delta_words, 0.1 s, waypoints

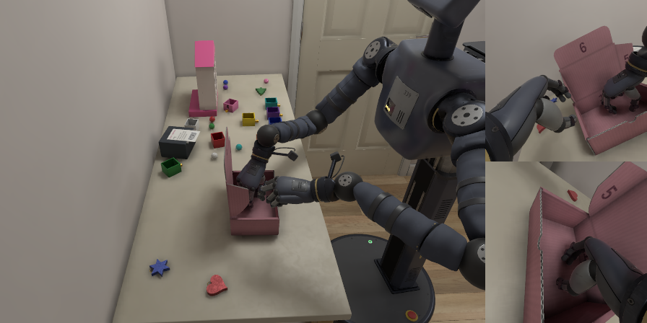R 20 832 855, -5 100 2, -51 -1 -86, 35, tips 13 20 123, 23 70 124, 6 68 124, -10 42 56, -22 42 51. L 70 690 712, -45 84 30, 88 48 -4, 36, tips 15 -22 124, 24 -73 125, 7 -73 125, -10 -40 66, -21 -39 59. Base. Camera 849, -1 62 79, 100 2 0

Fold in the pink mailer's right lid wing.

R tipright 1 close 12t502511499i500498500m500500500r500500500l501499501 L right 10 down 10 away 40 tipnear 11 cw 10 tipright 10 open 1t499501500i501500501m500500500r500500499l500500500 B500500500
